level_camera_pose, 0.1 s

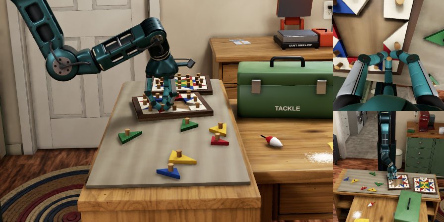R -25 465 1621, 0 100 0, -30 0 -96, 8, tips 0 -11 152, 11 6 152, -12 7 152. Base. Camera 1407, -1 29 96, 100 3 0
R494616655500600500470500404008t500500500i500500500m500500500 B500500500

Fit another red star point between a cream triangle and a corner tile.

R494616655500600500470500404013t500497500i503501500m497501500
